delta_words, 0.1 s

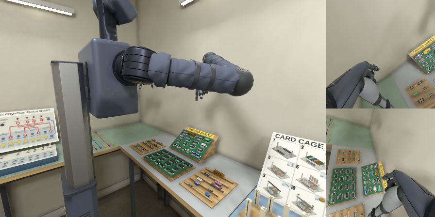R 209 95 855, -11 97 -22, 1 22 98, 72, tips 15 -12 123, 16 105 124, 7 43 75, -10 40 66, -21 39 60. L -135 40 1201, 0 100 0, -79 0 -61, 72, tips 15 12 123, 16 -105 124, 6 -43 74, -10 -40 66, -21 -39 60. Base. Camera 506, 0 18 98, 100 0 0

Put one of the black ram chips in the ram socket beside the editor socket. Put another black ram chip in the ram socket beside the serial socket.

R right 26 down 46 near 7 tipaway 2 ccw 9 tipleft 1 close 1t500500500i500500500m500500501r500500500l501499500 L right 0 close 1t500500500i500500500m500500501r500500500l500500500 B500500500
